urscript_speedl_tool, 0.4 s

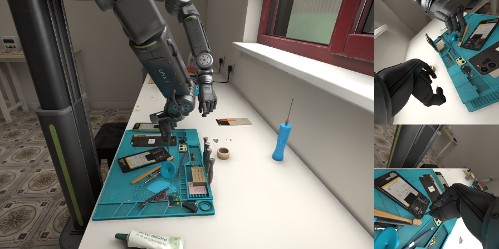R -59 347 585, 4 100 5, -48 -2 88, 1, tips 13 30 105, 19 40 105, 5 47 106, -8 35 52, -18 33 47. L 65 335 743, -6 100 0, -19 -1 98, 14, tips 14 -21 91, 14 -59 92, 5 -37 63, -8 -33 55, -18 -33 50. Base. Camera 1180, 1 45 89, 100 -2 0

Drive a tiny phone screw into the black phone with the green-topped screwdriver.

speedl(in_tool([-0.001, -0.008, 0.001, -0.05, 0.02, -1.34]), a=5) # right
rq_move(255) # right
set_thumb([0.000, 0.000, 0.000]) # right
set_index([0.000, 0.000, 0.000]) # right
set_middle([0.000, 0.000, 0.000]) # right
set_ring([0.000, 0.000, 0.000]) # right
set_little([0.000, 0.000, 0.000]) # right
speedl(in_tool([0.000, 0.000, 0.000, 0.00, 0.00, 0.00]), a=5) # left
rq_move(210) # left
set_thumb([0.000, 0.000, 0.000]) # left
set_index([0.000, 0.000, 0.000]) # left
set_middle([0.000, 0.000, 0.000]) # left
set_ring([0.000, 0.000, 0.000]) # left
set_little([0.000, 0.000, 0.000]) # left
set_base([0.000, 0.000, 0.000])
